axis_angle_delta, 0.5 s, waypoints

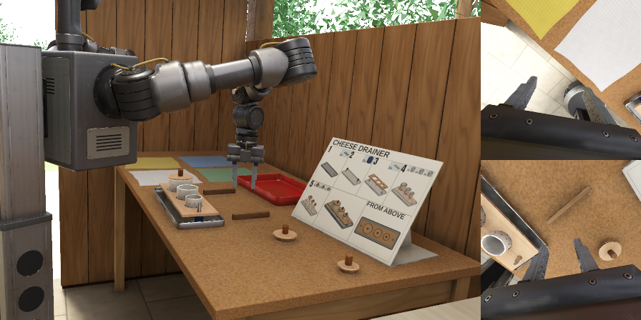R 467 -262 126, 0 0 -100, 60 -80 0, 45. L 577 480 202, 0 0 -100, 3 -100 0, 80. Base. Camera -558 -1068 458, 76 62 -19, 64 -77 6

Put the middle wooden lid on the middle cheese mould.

right position: -0.7 -16.0 -5.6; rotation: -0.98 -0.01 -0.21 0.2
left position: 0.0 0.0 0.0
base: 0.0 0.0 0.0
